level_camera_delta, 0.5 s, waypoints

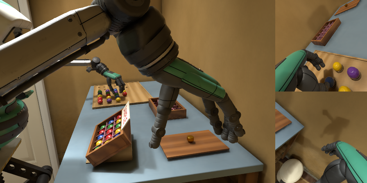R 76 161 285, 0 100 0, 97 0 23, 96, tips 15 -12 123, 21 106 124, 4 106 125, -13 107 122, -28 104 102. L -138 315 1121, 21 97 -9, -88 23 41, 38, tips 15 -20 125, 24 -73 126, 6 -73 126, -10 -40 66, -21 -39 59. Base. Camera 377, -1 28 96, 100 5 0

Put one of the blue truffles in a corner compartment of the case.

R500500500500500500500i500500500r500500500 L494508505500499500499t500500500r500500500l499500499 B500500500
